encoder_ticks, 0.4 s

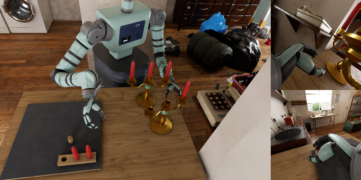R joints 5 50 16 124 48 -91 128, 486 -452 164, 71 26 -66, 35 -94 1, 32, tips 13 17 104, 18 62 106, 3 62 106. L joints 16 9 -30 107 0 -42 114, 513 -6 64, 45 -84 -29, -88 -47 0, 53, tips 13 -6 104, 18 -71 106, 3 -72 106. Torso joints 258. Base. Camera 884 -623 790, -53 47 -71, 61 79 7
2104,2621,2229,3464,2591,1018,3503,32,13,17,104,18,62,106,3,62,106,2231,2152,1707,3268,2045,1570,3343,53,13,-6,104,18,-71,106,3,-72,106,258,0,0,2048

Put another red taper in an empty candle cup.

2041,2587,2297,3394,2483,1047,3548,33,13,17,104,18,62,106,3,62,106,2231,2152,1707,3269,2046,1569,3343,53,12,-6,104,18,-72,106,3,-72,106,257,0,0,2048
